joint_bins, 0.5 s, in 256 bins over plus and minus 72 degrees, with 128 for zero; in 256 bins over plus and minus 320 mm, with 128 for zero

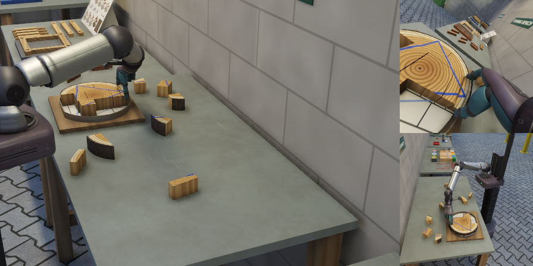R joints -1 80 54 59 -24 28 -48, 643 394 79, 4 14 -99, 30 94 15, 83, tips 15 -1 125, 24 98 127, 6 96 125, -10 42 56, -22 41 51. Torso joints 770. Base. Camera -403 -1414 892, 56 71 -44, 79 -62 1

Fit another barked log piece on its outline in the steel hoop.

129 129 130 129 128 127 126 231 128 125 128 128 129 128 128 131 128 128 128 128 128 128 128 128 128 128 128
